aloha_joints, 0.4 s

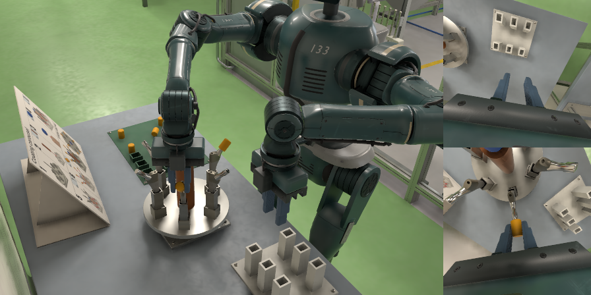R joints 105 -8 -114 52 -62 79 1, 537 62 232, 1 1 -100, -80 60 0, 20. L joints 116 55 -109 97 -75 91 33, 471 299 293, 0 1 -100, 11 99 1, 31. Torso joints 455. Base. Camera 945 751 895, -50 -65 -57, -80 60 1
[2.031, 0.957, -1.909, 1.684, -1.314, 1.595, 0.572, 0.28, 1.838, -0.135, -1.991, 0.909, -1.081, 1.381, 0.012, 0.19, 0.455, 0.000, 0.000, 0.000]

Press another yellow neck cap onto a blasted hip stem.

[2.031, 0.958, -1.909, 1.684, -1.314, 1.595, 0.572, 0.28, 1.837, -0.082, -2.006, 1.015, -1.100, 1.333, 0.052, 0.00, 0.455, 0.000, 0.000, 0.000]
